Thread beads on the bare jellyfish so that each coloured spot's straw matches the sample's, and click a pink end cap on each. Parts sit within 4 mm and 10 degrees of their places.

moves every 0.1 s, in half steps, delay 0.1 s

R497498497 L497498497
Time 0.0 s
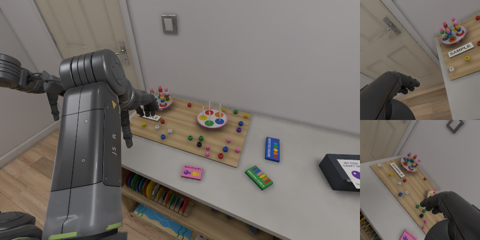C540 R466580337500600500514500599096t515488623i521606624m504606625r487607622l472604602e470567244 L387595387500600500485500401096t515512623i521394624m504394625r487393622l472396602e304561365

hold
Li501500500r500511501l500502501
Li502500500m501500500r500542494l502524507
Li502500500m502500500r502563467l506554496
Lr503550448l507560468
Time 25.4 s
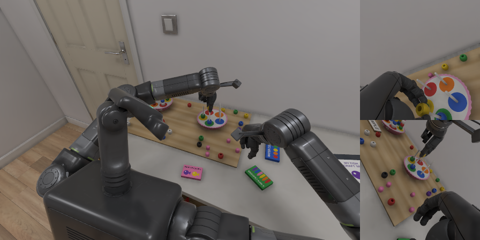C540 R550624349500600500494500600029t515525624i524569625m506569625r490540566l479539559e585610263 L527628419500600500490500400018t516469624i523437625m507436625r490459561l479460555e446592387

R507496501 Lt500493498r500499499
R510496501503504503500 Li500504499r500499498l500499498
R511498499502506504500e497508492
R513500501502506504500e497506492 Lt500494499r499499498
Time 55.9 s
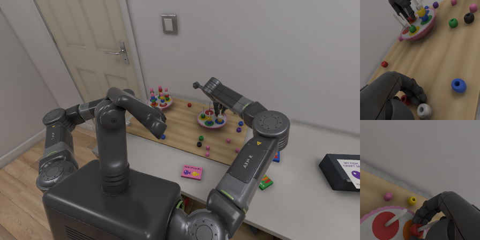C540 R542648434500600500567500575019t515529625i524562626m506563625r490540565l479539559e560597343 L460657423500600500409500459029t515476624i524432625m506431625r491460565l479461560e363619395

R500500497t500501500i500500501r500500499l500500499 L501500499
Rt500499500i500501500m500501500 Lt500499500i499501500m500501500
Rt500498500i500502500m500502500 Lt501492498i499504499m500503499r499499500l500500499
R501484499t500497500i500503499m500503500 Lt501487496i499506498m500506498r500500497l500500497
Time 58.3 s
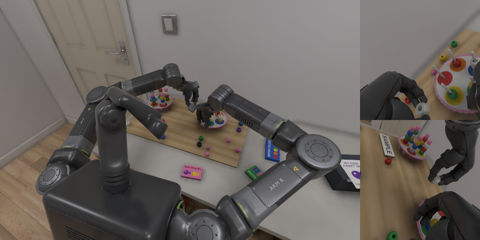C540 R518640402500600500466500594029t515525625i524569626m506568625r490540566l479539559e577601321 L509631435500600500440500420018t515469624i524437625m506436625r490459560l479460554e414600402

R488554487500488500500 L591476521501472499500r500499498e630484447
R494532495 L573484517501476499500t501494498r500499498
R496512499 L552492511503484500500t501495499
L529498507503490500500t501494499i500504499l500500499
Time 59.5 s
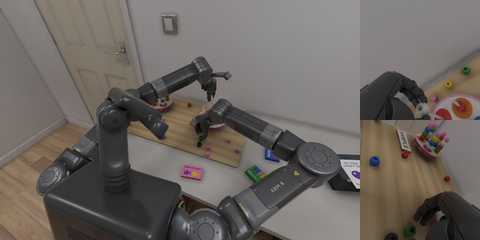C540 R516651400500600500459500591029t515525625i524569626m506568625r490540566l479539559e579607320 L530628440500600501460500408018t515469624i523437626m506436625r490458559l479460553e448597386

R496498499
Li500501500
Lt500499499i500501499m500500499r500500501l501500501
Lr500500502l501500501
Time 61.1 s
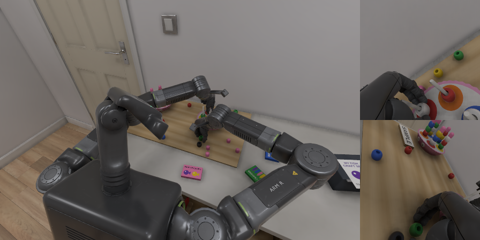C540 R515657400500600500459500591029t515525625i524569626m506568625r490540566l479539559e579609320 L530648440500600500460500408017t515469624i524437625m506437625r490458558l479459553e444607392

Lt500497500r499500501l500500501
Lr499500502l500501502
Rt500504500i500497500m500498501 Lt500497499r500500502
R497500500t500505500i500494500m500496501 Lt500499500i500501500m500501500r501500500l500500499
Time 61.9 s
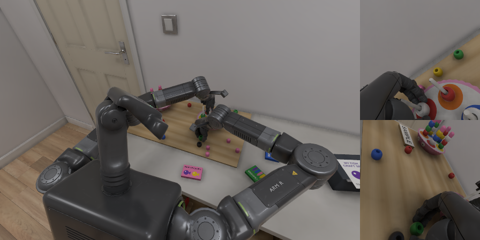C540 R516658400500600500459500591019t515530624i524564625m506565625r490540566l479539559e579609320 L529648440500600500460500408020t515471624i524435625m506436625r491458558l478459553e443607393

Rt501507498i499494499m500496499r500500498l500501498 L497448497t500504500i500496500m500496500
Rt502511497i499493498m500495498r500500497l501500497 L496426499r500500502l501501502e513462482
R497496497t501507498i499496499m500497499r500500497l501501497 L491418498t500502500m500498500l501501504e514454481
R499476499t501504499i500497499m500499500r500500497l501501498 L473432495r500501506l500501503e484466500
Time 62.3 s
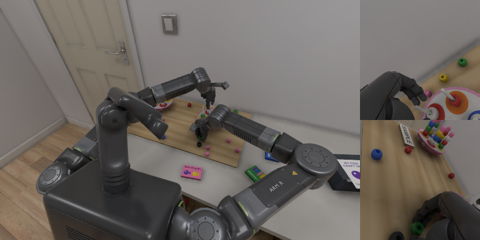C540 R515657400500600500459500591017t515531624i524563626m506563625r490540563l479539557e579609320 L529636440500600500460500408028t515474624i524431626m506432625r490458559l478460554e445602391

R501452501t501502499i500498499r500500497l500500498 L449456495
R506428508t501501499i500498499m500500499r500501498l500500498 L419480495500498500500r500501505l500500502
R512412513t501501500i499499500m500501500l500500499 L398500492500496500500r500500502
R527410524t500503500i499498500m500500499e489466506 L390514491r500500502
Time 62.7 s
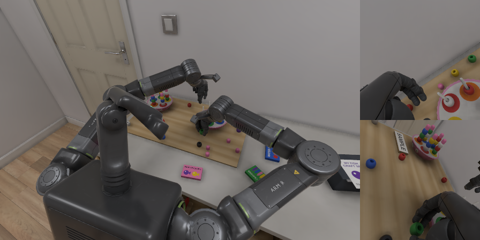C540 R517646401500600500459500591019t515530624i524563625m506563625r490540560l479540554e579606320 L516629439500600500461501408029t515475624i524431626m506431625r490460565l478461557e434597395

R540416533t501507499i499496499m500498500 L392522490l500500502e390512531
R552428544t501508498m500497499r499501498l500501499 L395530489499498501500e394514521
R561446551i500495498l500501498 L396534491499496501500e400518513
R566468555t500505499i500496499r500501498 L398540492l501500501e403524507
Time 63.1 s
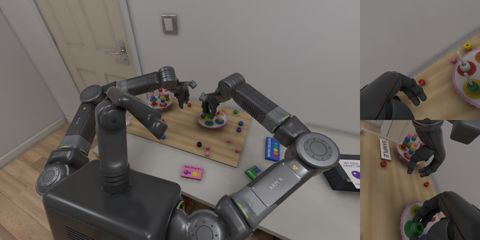C540 R527629410500600500459500591017t515531624i524563626m506563625r490541559l478541554e576600322 L493634437500600501463501407029t515475624i524431626m506431625r490459566l478461559e408598402

R563484553t500504499m500498500 L399544491497498500500e404526500
R548500540i499497499r500500501l500500501 L406546492
R530508524t501503499m500499500 L417548491500498500500
R513508509t501502500i499498500r500500502l501499502 L444544494
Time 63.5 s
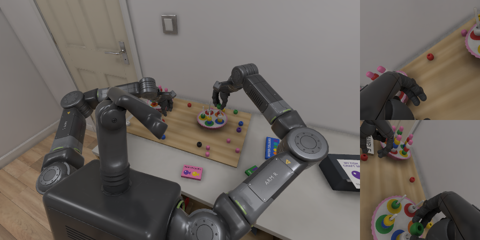C540 R539627420500600500459500591017t515530624i524563625m506563625r490542559l478541553e573600327 L472644435501600500464500407029t515475624i524431626m506431625r490459566l479461560e386604402

Rr500499502l501499502 L469534496
L486518498499500501500
Rt501502499m501500500r500500502l500500502 L497504497
Rr500500502
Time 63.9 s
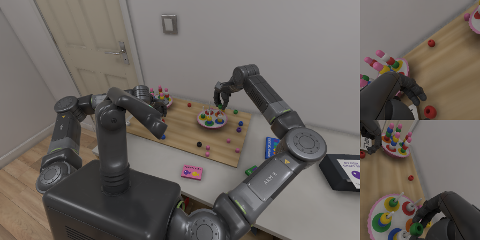C540 R540628421500600500459500591018t515530625i524563626m506563625r490541561l479540555e573601328 L466651435500600500465500406029t515475624i524431626m506431625r490459566l479461560e378609401

Ri500499499
R499498499t500501500m499500500l500499501
Rt500502500r500500501
Rt500505499i500497499m499499499 L500498500
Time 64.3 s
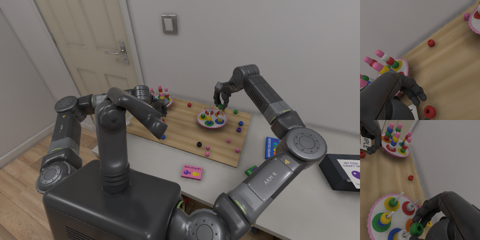C540 R540628421500600500459500591019t515529624i524563625m506563625r490541563l478539557e573601328 L466651435500600500465500406029t515475624i524431626m506431625r490459566l479461560e378608401

Rt501507498m500498499r500500499l501501499
Rt501506499r500500497l501501498 L500498500
Rt501506499i499497500l501501498
Ri499496500m500497500r500500497l500500498
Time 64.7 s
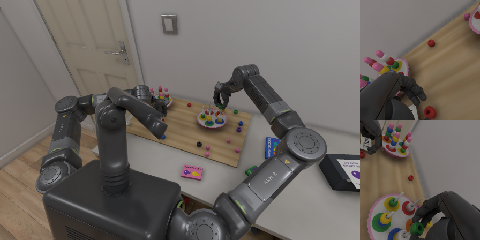C540 R540628421500600500459500591017t515531624i524563625m506563625r490541561l479540556e573601328 L466651435500600500465500406029t515475624i524431626m506431625r490459566l479461560e378608401

Rt501505499i499496499m500498499r500501498l500501498
R500500497t501503499i499497499m500499499 L500500497
R501508499t501502499r500500501l500500501 L500508497
R501516499t500501499i500498499 L499516499
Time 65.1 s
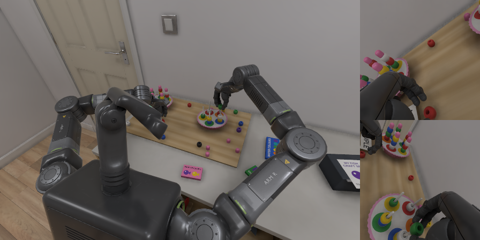C540 R540628421500600500459500591017t515530624i524563626m506563624r490542559l479541554e573601328 L466651435500600500465500406029t515475624i524431626m506431625r490459566l479461560e378609401

R500522497t500502500m500500501r500499502l500499502 L499518499
R500524497t500505499m500499500 L500516500
R500528497t501508498i499497499m500497499r499500500l501500500 L499514499
R500528497t501507498r500501498l501501498 L499512499
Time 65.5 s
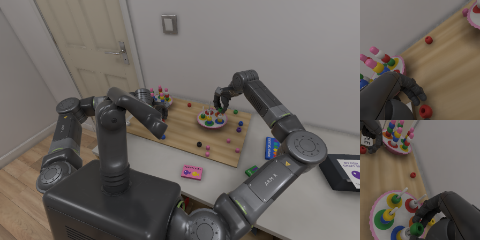C540 R541634421500600500459500591018t515530624i524563625m506563625r490541561l478540556e574603327 L466656435500600500465500406029t515475624i524431626m506431625r490459566l479461560e378611401

R499520499t501505499m500498499
R499510499r500501498
Rt501505499l500500499
hold
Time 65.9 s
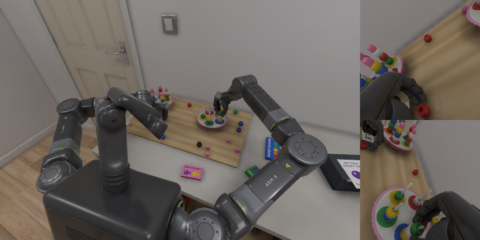C540 R541638421500600500459500591017t515531624i524563625m506563625r490542559l479541554e575606327 L466657435500600500465500406029t515475624i524431626m506431625r490459566l479461560e378612401

hold
R499498499t500503500i500498500m500499500 Lt500495500i500506500m500505500
R499500499t500501500i500499500m500499500 L500500497
Rt500499500i500501500m500501500 Lt500497499i500502499m500502499
R500494497t500498500i500502500m500502500 Lt501488497i499506498m500506498r500500498l500500498
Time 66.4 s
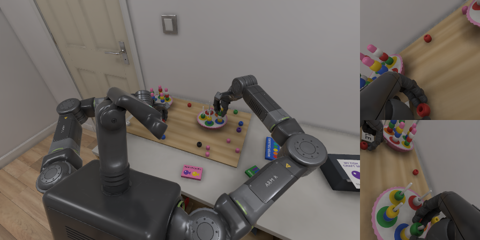C540 R541638421500600500459500591018t515530624i524563625m506563625r490542559l479541553e575606327 L466657435500600500465500406021t515471624i524436626m506435625r490459566l479461560e378612401

R504474501t500498500i500503500m500503500 Lt500499500i500502500m500501500r499500500l500501500
R509450508500504500500t500497500i500503500m500503500e487474512 L500494500t500494499i499505499m500504499r500500499l500500499
R524444524500510500500t500497500i500503500m500503500r500500501l500500501 L507476498t501487496i499508498m500507497r500500497l500500498
R544454541500518500500m500503500r500500502l500500502 L520454496500498500500t502485495m500508497e526476504
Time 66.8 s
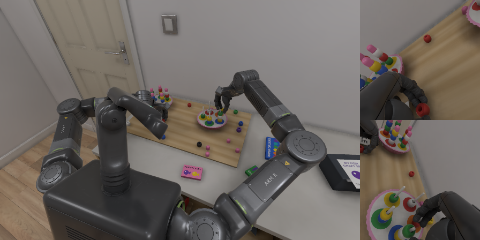C540 R542632423500600500461500592024t515527624i524567625m506566625r490542559l479541553e574603328 L467657435500600500465500406017t515469624i524438625m506437625r490460565l479461559e378612401

R559486557500524500500i500502500r500501503l500500503 L542442495t501488496m500506498r500500497l501500497e547464507
R569518567500528500500t500499500r500501503l500500503 L565436493500496500500t501491498i499505499m500505499r500500497e570462508
R569546567500526500500r500500502 L580438491500496500500t501493498m500504499l501499498e587466507
R563558561501524499500r500500502l500500502 L587442489500496500500t501494499i499504499r500500497l500500498e592466501
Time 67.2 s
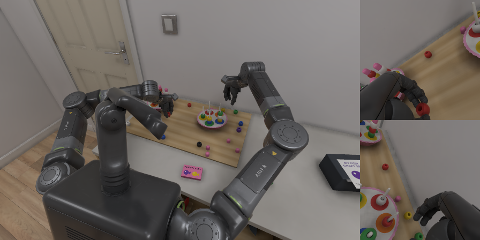C540 R556631436499600499478500598028t515525624i524569625m506569625r490543562l478541557e567601336 L478644434500600499467500406016t515469624i524438625m507437625r490460561l479461555e388605403

R553572549500522497500 L587448489503494500500t501495499i499503499m500503499l500500498
R539574537501518499500r500499501 L590452489503494500500t500497499i499502499m500502499r500499498l500499498
R524562521501510499500r500499501l500499501 L593460489500494500500t500498500i500501500m500501500l500499500
R510544509501504499500 L593462489t500499500r499499501l500500501
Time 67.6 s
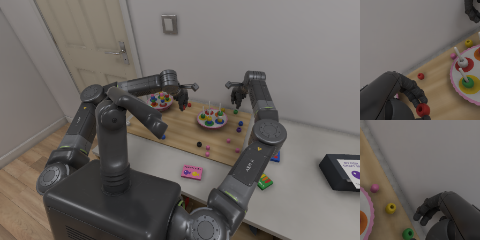C540 R567647446499600499493501600029t514525624i524569625m506569625r490542564l478541558e560608346 L498634432500600500471500404018t515470624i524438625m507437625r491459558l479460553e409598402

R501520501r500499501l501499501 L590466489501496499500t500498500r499500502l500500502
L580474491501494499500m500500499r500500503l500501502e594484463
Rr500499501 L559484494t500499500i499500500l500501502e570492469
L537494495501498499500r500500502
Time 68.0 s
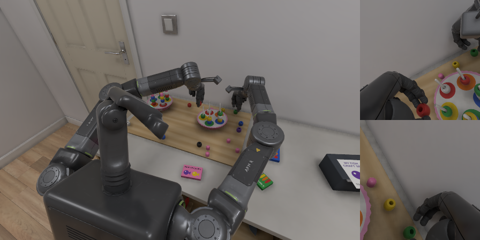C540 R568651447500600500494500600029t514525624i524569625m506569625r490541565l479539559e559611347 L517627430500600500474499403019t515470624i524438626m507437625r490459561l478460555e431594395

L515500498r500500502l501500502
Lm500500501
R497498497 Lr500500502
Lt500499499l500500501
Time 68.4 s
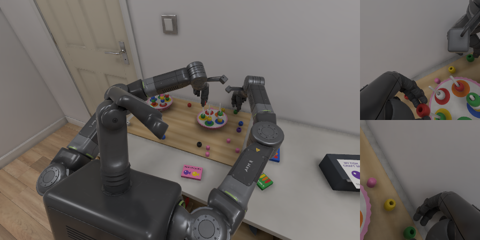C540 R568651447500600500494500600029t514525624i524569625m506569625r490540566l479539559e559611347 L521628430500600500475500403020t515471625i523437626m507436625r490459563l479460557e437594392

hold
hold
L496498499m500501499
R497496495 Lt501495499i500502499m499502498r500500499
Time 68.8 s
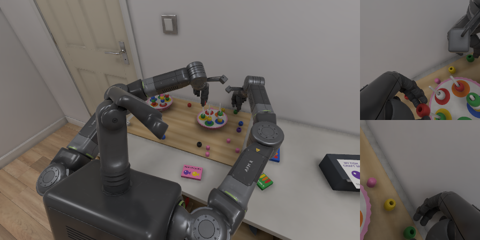C540 R568651447500600500494500600029t514525624i524569625m506569625r490540566l479539559e559611347 L521628430500600500475500403020t515471624i523437626m507436626r490459564l479461558e437594393

L496498499t501494499m499503499r500500498l500500498
Lt501492498i500503499r500500497
Lt500491498i500504499m500504499r500500497l501499498
Lt500492498r500500497l501499498
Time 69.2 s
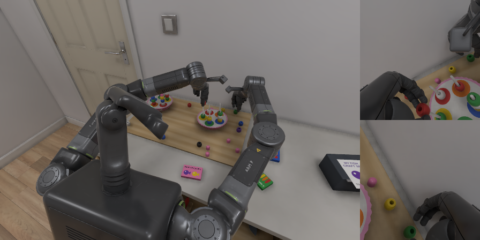C540 R568651447500600500494500600029t514525624i524569625m506569625r490540566l479539559e559611346 L521628430500600500475500403017t515469624i524437625m506437625r490459562l478460556e436594393

R496502499 L497502497t500494499r500500497l501499498
R496510499 L497510497t500495499m500503499l500500498
R497516497 L497516497t500496499i499503499r500499498l500500498
R497516497 L497520497t500497499i499502499m500502499
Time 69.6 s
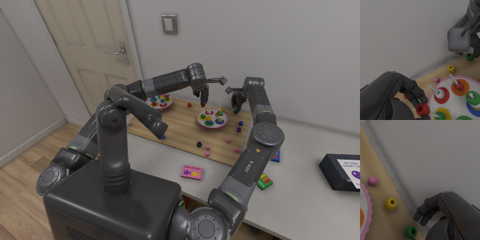C540 R568653447500600500494500600029t514525624i524569625m506569625r490540566l479539559e559612346 L520629430500600500475500403017t515469624i524438625m506437625r490459559l479460554e436595393

R497516497501502499500 L497524497t500498500i499501500m500501500r499499501l500500501
R497514497 L496532499i500501500
R498510496500500500500 L497536500t500496499r500500502
L499538499t500497499
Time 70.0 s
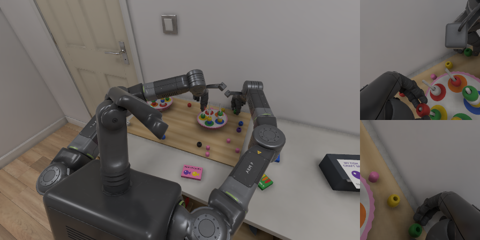C540 R568657447500600500494500600029t514525624i524569625m506569625r490540566l479539559e560614346 L520636430500600500475500403018t515470624i524437625m506437625r490458559l478460554e435598395

L497532497t500498499r500501501l501500501
L496520499t500499500r500501502
L497508500t500499500i500501500l500501502e503502500
L499502499m500501500r500500502l500501502
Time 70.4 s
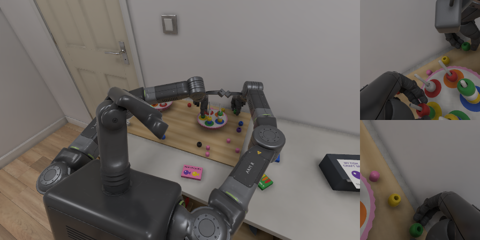C540 R568657447500600500494500600029t514525624i524569625m506569625r490540566l479539559e560614346 L520643430500600500475500403018t515470624i524438625m506437625r490459561l479460555e435602396

Lt500499500
Lr500500501
Lr500500501
Lt500499500r500500501l500500501
Rt501503500i500497500m500498501 Lm500500499
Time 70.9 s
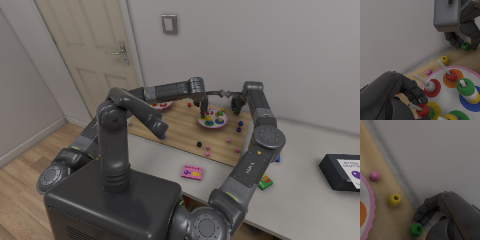C540 R568657447500600500494500600029t514525624i524569625m506569625r490540566l479539559e561614346 L521643430500600500475500403019t515471625i524438626m506437626r490459563l478461557e435601396

R497498497t501505500i500495500m500496501 Lt500499500m500500499
R497500497m500495500 L496500499t500501500i500499500m500499500r500500499l500500499
Rt500504499i499498499m500498499 Li500498500m500499501
Rt501511497i499495499m500495498r500500498l500500498 L499494499t500502500i500497500m500498501
Rt501516495i499492498m500493497r500500497 L499474499t500503500i500497500m500497500
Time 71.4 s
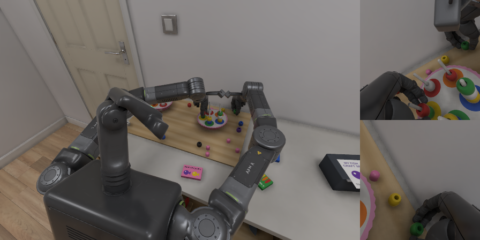C540 R568658447500600500494500600020t515529624i524565625m506564625r490540566l479539559e561614346 L520643430500600500475500403021t515472625i524437626m506436625r490459563l478461557e434601396

R497492497t501516495i499491497m500493497r500500497l501500497 L497452497t500504500i500495500m500495500r500500502l501500501
R496470496t501514496r500500497 L494438498l501500502
R490446494500498500500t501511497i498493498m500494498r500500497l501501498e490472505 L488434495m500498500r500500502
R471424485500492500500m500495499r500500497l500500498e497460497 L465446482500502500500t501500500r500500502l500500502
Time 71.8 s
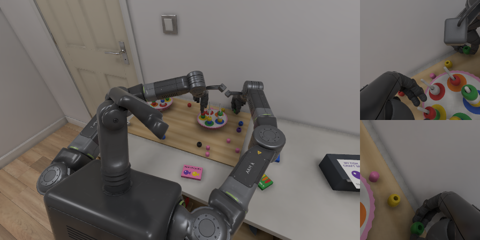C540 R568655447500600500494500600016t515532623i524563625m506563624r490540562l479539556e561613346 L520635430500600500475500403029t514476625i524432625m506431626r490459564l479461558e435597395

R452414476500484500500t501510497i499494499m500496499r500500497l500500498e502460489 L440464471500506500500
R437416468500478500500t500509498i499494499l500500498 L420484464500506500500
R428426463500476500500t500508498i499496499m500497499r500501498l500501498 L411502459500508500500e407496524
R427440462500476500500t500506499m500498499l500501498 L410516457500508500500
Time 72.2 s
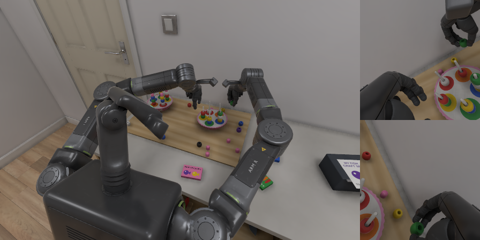C540 R558638443500600500483500599016t516532624i524564625m506563625r490540559l479540554e562604342 L509627425500600500472501404030t515476625i524431626m506431626r490459566l479461560e423593398

R428448463500476500500t500504499i499497499r499501499 L410522457499508501500
R443468471500480500500t499503499i500498499m500499499r499502499 L412528457499508501500
R459486480500486500500t499502500r500501501l500500501 L414534459497508500500
R481496488l500500502 L417544461497506500500
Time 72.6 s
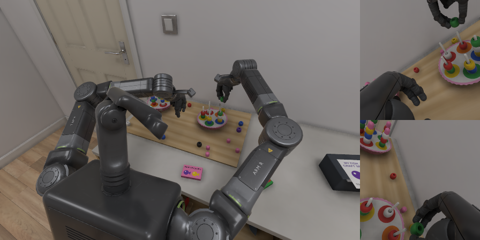C540 R544628435500600501467500594017t515531624i524564625m506563625r490542557l479541552e565600339 L490631415500600501466501406030t515476625i524431626m506431626r490459566l479461560e402595401

R494498495499498501500t500505499r500500502 L421552462499506501500
Rt501506498 L433558467499506501500e436530497
Ri500498500m500498500 L449560473499506501500e446532498
Rt500504499 L469550483e469526499
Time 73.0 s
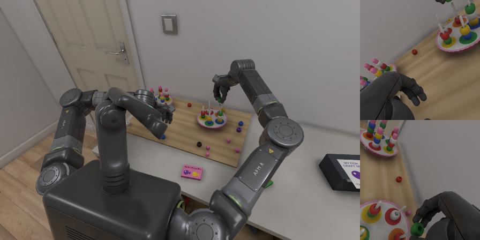C540 R542628434500600500464500593017t515531624i524564625m506564624r490542559l478541554e565600338 L473643408500600501461501408030t515476625i524431626m506431626r490459566l479461560e385601401

Rt500506498i499495499m500496499r500500499l501500499 L485536492
Rt500506499r500500498 L496516496
Ri499497499m500497499 L500504497
Rt500505499
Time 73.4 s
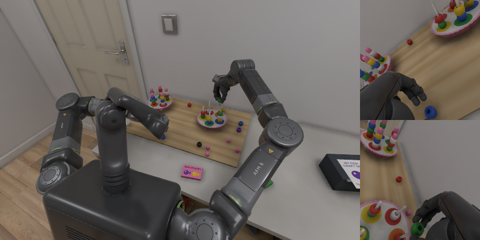C540 R542628434500600500464500593017t515531624i524563625m506563625r490542558l479541553e565600338 L468651405500600500460500408030t515476625i524431626m506431626r490459566l479461560e381605401

Rt500504499i500498500m500498500r500500501
Rt500503499i500499500m500499500l500500501
Rt500502500r500500502l500499502
Rt500501500r500499503l500499502
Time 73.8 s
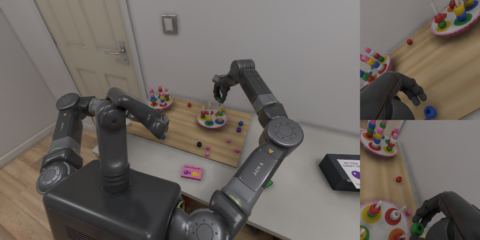C540 R542628434500600500464500593018t515531624i524564626m506563625r490542559l479541553e565600338 L469651406500600500460500408030t515476625i524431626m506431626r490459566l479461560e381605401

R500498500m500499500l500499502 L501498499
Rr500499503l500500502
Rl501500502
Rt500501500i499500500r500500502l501500502
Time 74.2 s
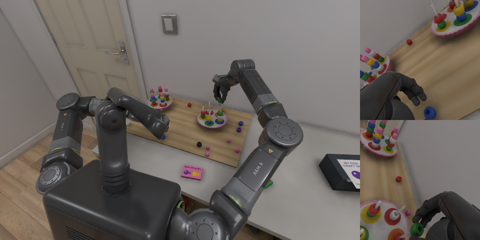C540 R542628434500600500464500593018t515530625i524564625m506563626r490541562l478540556e565600339 L469651406500600500460500408030t515476625i524431626m506431626r490459566l479461560e381605401

Rm500500499
R500502497r500500501 L499502499
R501508496l500500501 L499510499
R501514496r500500501 L499516499
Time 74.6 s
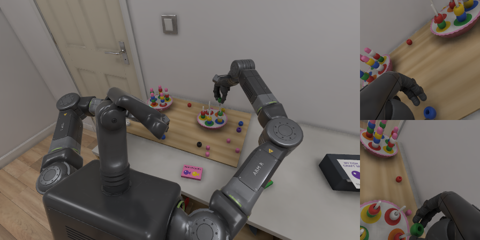C540 R542628434500600500464500593019t515530625i523564626m506564625r490541564l479540558e565601339 L469651406500600500460500408030t515476625i524431626m506431626r490459566l479461560e381606401

R498518496 L499516499
R497526497 L499516499
R499532499e504512498 L499514499
R500536497 L500510497
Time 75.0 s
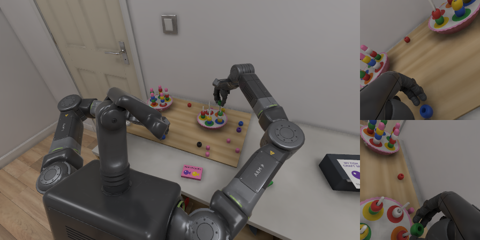C540 R542633434500600500464500593019t515530625i523564626m506564625r490541565l479539558e566603338 L469655406500600500460500408030t515476625i524431626m506431626r490459566l479461560e381608402

R500538497 L500504497
R500532497
R499520499
R499510499
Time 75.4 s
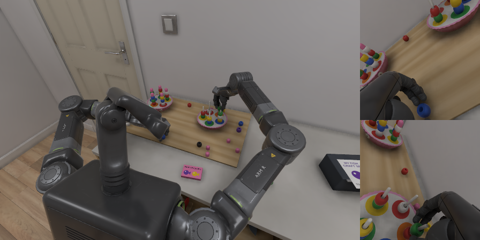C540 R542641434500600500464500593019t515530625i523564626m506564625r490541565l479539558e568606337 L469657406500600500460500408030t515476625i524431626m506431626r490459566l479461560e381609402

hold
hold
hold
R499498499t500501500 L499500499t500494500i499506500m500506500
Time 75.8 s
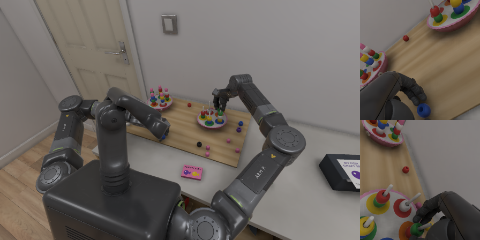C540 R542643434500600500464500593019t515530625i523564626m506564625r490541565l479539558e568607337 L469657406500600500460500408030t515476625i524431626m506431626r490459566l479461560e381609402

R499500499t500499500 Lt500490498i499505499m500505498r500500499l500500499
Ri500501500m500501500 Lt500497500i500502500m500502500r500501500l501500500
R500494497t500498500i500502500m500502500 Lt500495499i500503499m500503499
R500476497t500498500i500503500m500503500 Lt501489497i499507498m500506498r500500498l500500498
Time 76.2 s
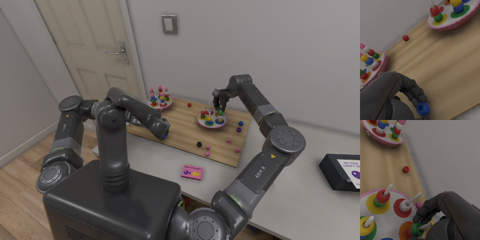C540 R542643434500600500464500593021t515529625i523565626m506564625r490541565l479539558e568607337 L469657406500600500460500408020t515470624i524434625m506435625r490460566l479461559e381609402

R500454497t500495500i500505500m500505500 L501494499t502481493i499510497m500509496r500500497l500500497
R501434496i500503500m500503501r500500501l500500501 L506474502t501485495i499508498m500507498r500500497
R509426492e487468502 L515450508t501487496r500500497l501499497
R527444484500498500500t500500499e496474499 L534432519t500490497r500500497
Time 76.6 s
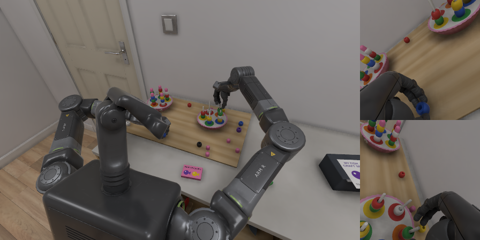C540 R543632434500600500464500593030t515524625i523569626m506569625r490541565l479539559e567604337 L470654406500600500460500408015t516467623i524436625m506437625r490460563l479461557e382608402

R544474477500496500500e508492491 L556426528t500491498i499506499m500506498r500500497l501499498
R559510472500496500500 L573432538t500493498i499505499m500504498r500500497l500500498
R568538469500496500500 L581444545t500494498i499503499l500500498
R566556468500496500500 L585452546t500496499i499502499m500502499r500499498l500500498e579478498
